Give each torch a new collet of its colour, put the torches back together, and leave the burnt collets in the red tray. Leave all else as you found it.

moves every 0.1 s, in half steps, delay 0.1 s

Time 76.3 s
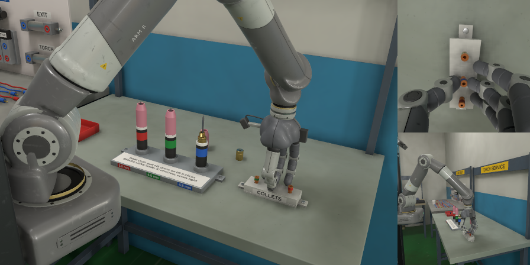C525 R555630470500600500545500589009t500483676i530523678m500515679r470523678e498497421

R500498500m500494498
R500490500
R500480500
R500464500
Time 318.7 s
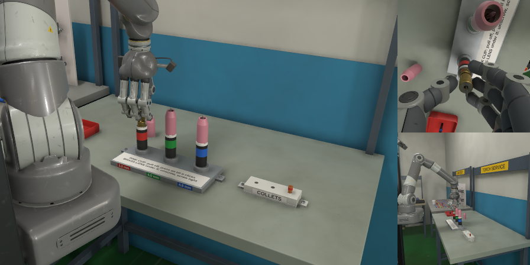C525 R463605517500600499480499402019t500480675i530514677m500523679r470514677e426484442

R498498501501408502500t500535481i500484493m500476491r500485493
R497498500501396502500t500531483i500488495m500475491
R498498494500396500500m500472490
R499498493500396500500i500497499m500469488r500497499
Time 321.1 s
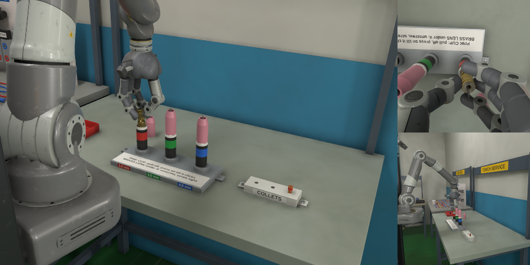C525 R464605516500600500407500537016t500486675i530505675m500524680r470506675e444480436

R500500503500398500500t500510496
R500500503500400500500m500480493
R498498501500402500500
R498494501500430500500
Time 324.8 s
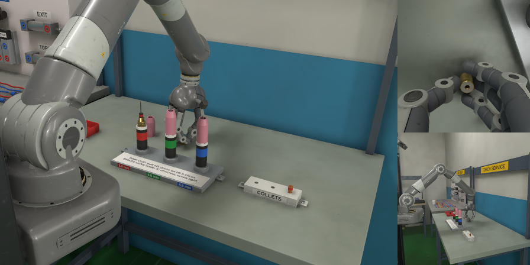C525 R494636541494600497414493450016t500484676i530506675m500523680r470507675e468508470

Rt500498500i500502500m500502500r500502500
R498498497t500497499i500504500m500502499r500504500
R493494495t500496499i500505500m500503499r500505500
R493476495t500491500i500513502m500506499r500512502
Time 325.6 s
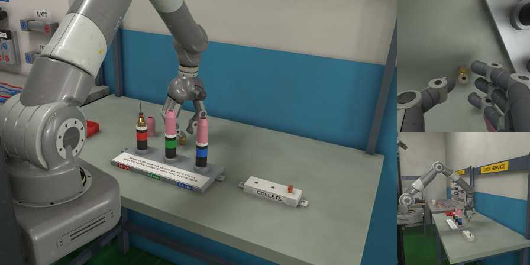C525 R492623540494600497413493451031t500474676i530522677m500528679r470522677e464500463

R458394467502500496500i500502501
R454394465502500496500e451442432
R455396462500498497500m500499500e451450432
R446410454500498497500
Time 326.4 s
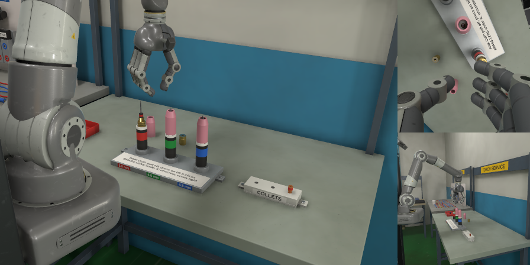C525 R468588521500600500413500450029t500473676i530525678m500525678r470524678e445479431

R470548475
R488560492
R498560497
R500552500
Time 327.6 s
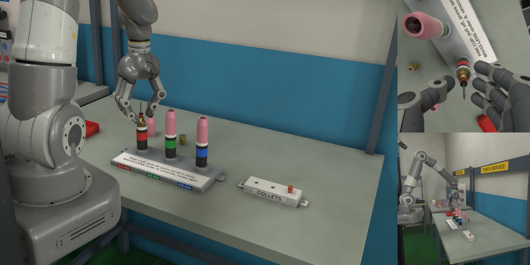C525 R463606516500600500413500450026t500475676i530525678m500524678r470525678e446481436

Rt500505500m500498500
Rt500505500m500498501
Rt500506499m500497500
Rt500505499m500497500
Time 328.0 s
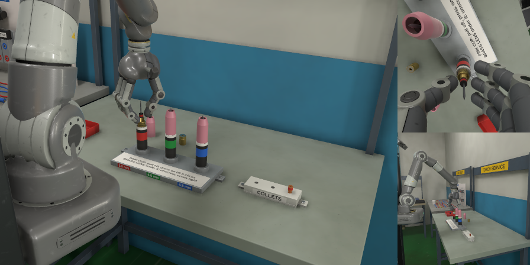C525 R463606516500600500413500450019t500480676i530525678m500522679r470525678e446481436

Rm500496500
Rm500496500
Rm500496499
Rt500501500m500496499
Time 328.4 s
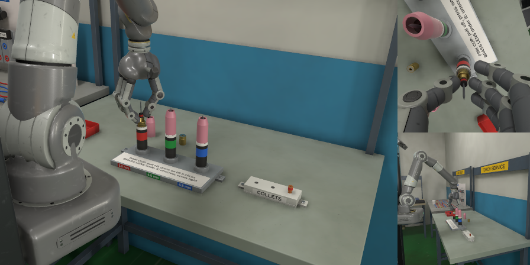C525 R463606516500600500413500450012t500482676i530525678m500518679r470525678e446481436

Rt500502500m500496499
Rm500496499
Rt500503500m500496499
Rm500496499
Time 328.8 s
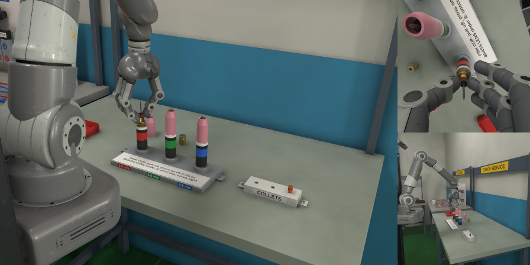C525 R463606516500600500413500450008t500483676i530525678m500515678r470525678e446481436

Rm500496499
R502490499t500503499
R502480499m500495498
R500466500t500502498
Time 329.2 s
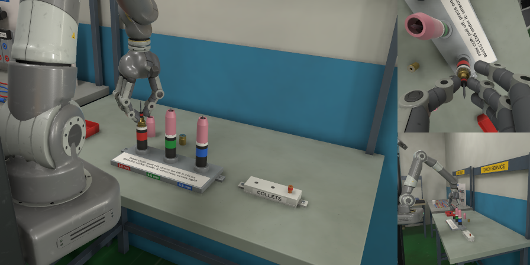C525 R463604516500600500413500450008t500483676i530525678m500515678r470525678e446481436

R500454500
R500442500
R500434500
R500438500
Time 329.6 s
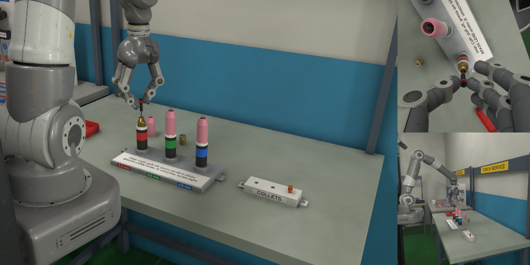C525 R463591516500600500413500450008t500483676i530525678m500514678r470525678e445479429

R500450500500500500500
R500472500
hold
hold
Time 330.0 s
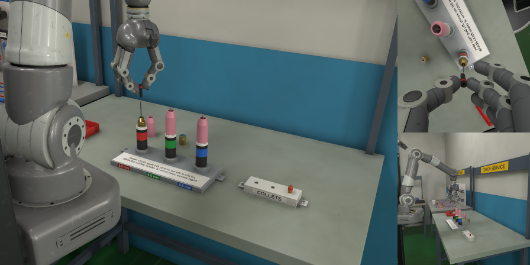C525 R463584516500600500413500450008t500483675i530525678m500514678r470525678e444478426

hold
hold
R483500511500496500500
R463504524500492500500
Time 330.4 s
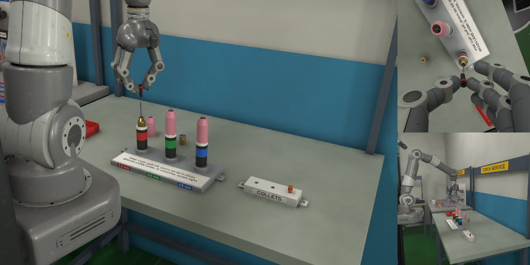C525 R461584517500600500414500449008t500483675i530525678m500514678r470525678e444478427

R437512537500488500500
R419522549500482500500
R411538552500474500500
R409550556500470500500
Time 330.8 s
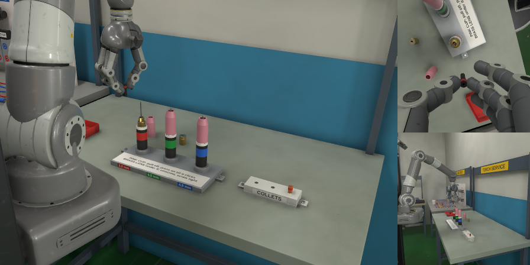C525 R445590527500600499422500438008t500483675i530525678m500514678r470525678e443481437

R411556555502468499500
R411560552503468500500e479530567
R411560552501468502500
R411560552501470502500
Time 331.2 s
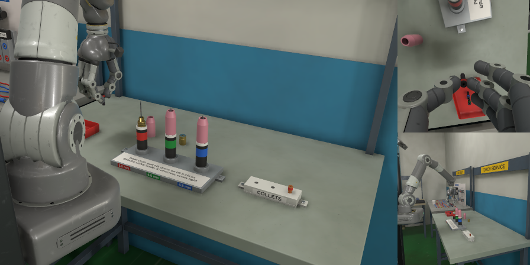C525 R428601537501600499437500423008t500483675i530525678m500514678r470525678e440486448

R417558550501474502500
R425552547503478500500
R442540536503484500500
R460526524501492502500
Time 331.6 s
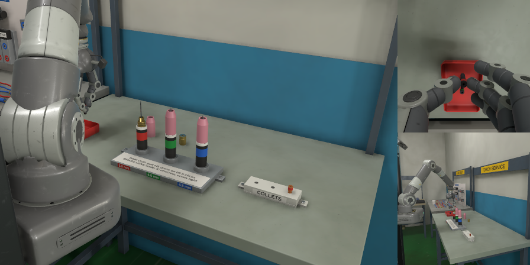C525 R409614549501600499453500412008t500483675i530525678m500514678r470525678e434498466

R483512511501496502500
hold
R502498499503500500500
hold
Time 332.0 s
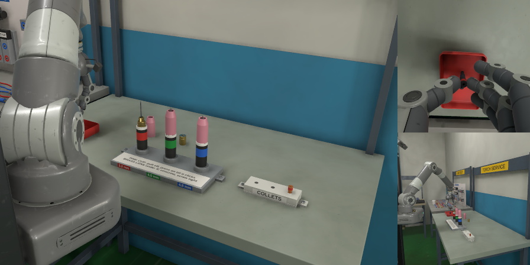C525 R406616550500600499455500411008t500483675i530525678m500514678r470525678e433499468

hold
R486502508498500501500
R468502518
R447506529496500501500
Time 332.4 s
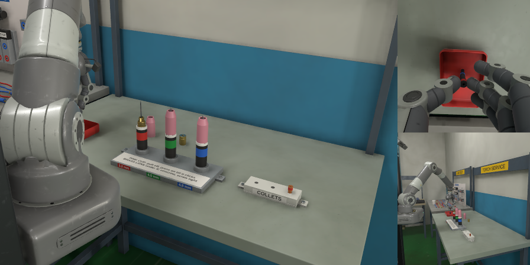C525 R403616552500600499455499411008t500483675i530525678m500514678r470525678e432501470

R438512534494498502500
R447528529
R464542519
R482550509e483528521
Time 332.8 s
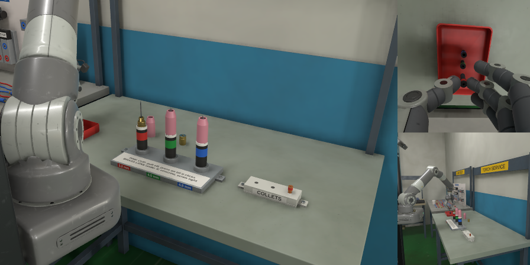C525 R392622558499600496455496411008t500483675i530525678m500514678r470525678e427510478

R494550502e490522516
R500540500e496516511
R502528499e499510508
R502514499e501504504
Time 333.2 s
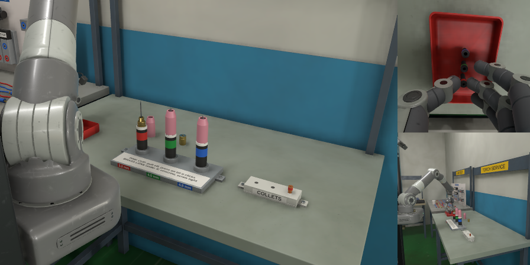C525 R391630559499600496456496411008t500483675i530525678m500514678r470525678e425514480

Re501500502
hold
hold
R500500500498500501500t500500501m500497499
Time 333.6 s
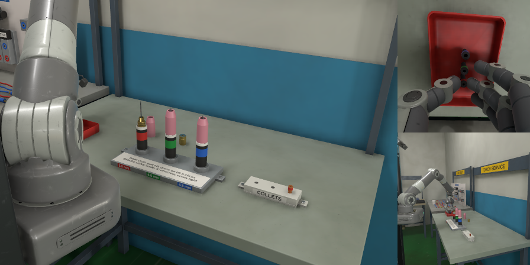C525 R391631558499600497456496410008t500483675i530525678m500514678r470525678e425514481

R500500500498502501500t500500501m500499500
Rt500499500i500501500m500501500r500501500
Rt500498499i500503500m500502500r500503500
Rt500497499i500504500m500504500r500504500
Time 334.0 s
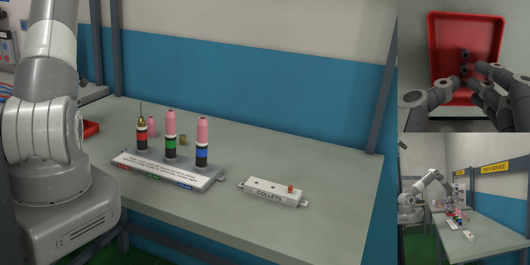C525 R391631558498600496455496411010t500482676i530526678m500515678r470526678e425515481

R502496499500502500500i500501500r500501500
R502476499t500495500i500498500m500507500r500498500
R505456496t500495500i500495500r500496500
R523438487500506500500i500496500r500496500
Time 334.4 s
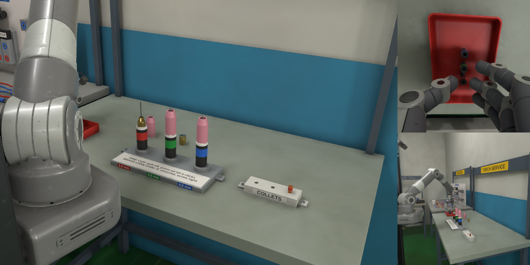C525 R391628558498600496454496411019t500478676i530526678m500520678r470526678e425514480

R547428476500514500500
R571430461500526500500
R590436452500536500500
R597438449499540498500
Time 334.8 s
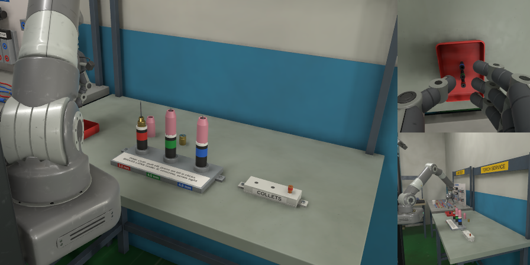C525 R406612550498600497438496421025t500475676i530523678m500523678r470523678e433499467

R599440447499544498500e524444427
R596440447499548498500
R597438449499552498500
R599440447497554500500
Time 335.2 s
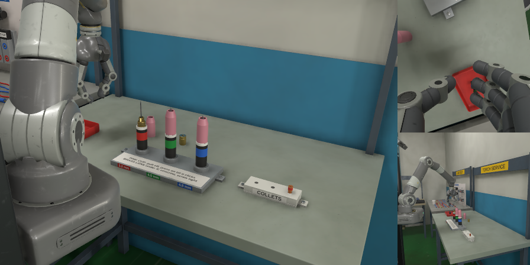C525 R425600540497600499417497444025t500475676i530523678m500523678r470523678e437489455

R599444447497556500500
R601452448499558498500
R606462444499560498500
R609476441499562498500
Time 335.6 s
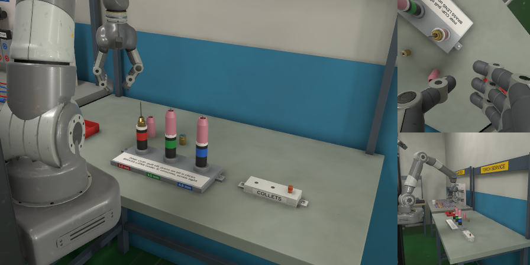C525 R450587527497600500401497490025t500475676i530523678m500523678r470523678e442481436

R609488441499562498500
R609496441499562498500
R610500443499564498500
R611500440497564500500
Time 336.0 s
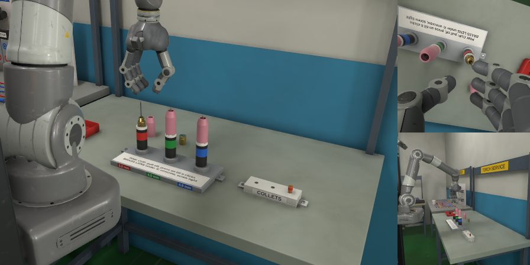C525 R474586514498600502408497538025t500475676i530523678m500523678r470523678e445478427

R611500440497564500500
R609500441499564498500
R609500441498564497500
R609500441498562497500
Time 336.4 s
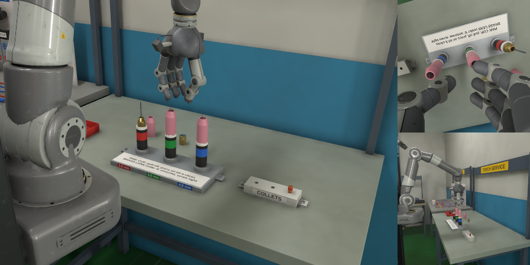C525 R499586500498600501437498578025t500475676i530523678m500523678r470523678e449478425

R610502443499560498500
R610506443499558498500
R608514443499558498500e527510527
R605532445499556498500
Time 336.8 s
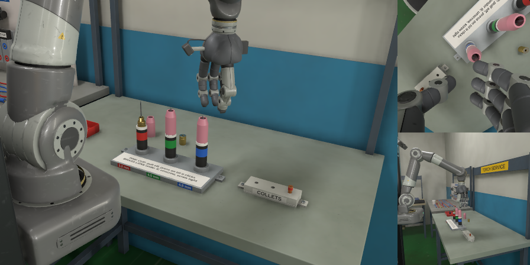C525 R524587487499600501479499598025t500475676i530523678m500523678r470523678e454480428

R597552449499552498500
R595564450499550498500
R591570451499546498500
R590572452500542497500
